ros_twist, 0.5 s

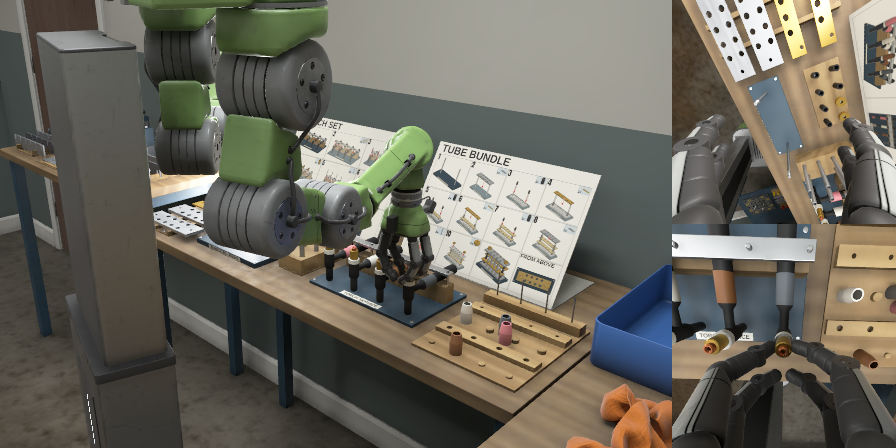R 439 24 955, 0 0 -100, 34 -94 0, 14, tips 18 -15 147, 18 15 147, -18 9 145, -18 -11 145. L 301 588 1069, 0 0 -100, 100 -9 0, 126, tips 18 74 147, 18 -74 147, -18 -74 147, -18 74 147. Base. Camera -263 -995 1529, 44 82 -35, 88 -48 0

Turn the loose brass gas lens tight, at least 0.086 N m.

right_twist: {linear: {x: 0.012, y: 0.035, z: -0.001}, angular: {x: -0.01, y: 0.00, z: -2.22}}
right_gripper: {position: 0.000}
right_thumb: {thumb_x: 0.000, thumb_y: -0.003, thumb_z: 0.001}
right_index: {index_x: 0.000, index_y: 0.003, index_z: 0.000}
right_middle: {middle_x: 0.000, middle_y: 0.004, middle_z: 0.000}
right_ring: {ring_x: 0.000, ring_y: -0.002, ring_z: 0.000}
left_twist: {linear: {x: 0.000, y: 0.000, z: 0.000}, angular: {x: 0.00, y: 0.00, z: 0.00}}
left_gripper: {position: 0.126}
left_thumb: {thumb_x: 0.000, thumb_y: 0.000, thumb_z: 0.000}
left_index: {index_x: 0.000, index_y: 0.000, index_z: 0.000}
left_middle: {middle_x: 0.000, middle_y: 0.000, middle_z: 0.000}
left_ring: {ring_x: 0.000, ring_y: 0.000, ring_z: 0.000}
cmd_vel: {linear: {x: 0.000, y: 0.000}, angular: {z: 0.000}}
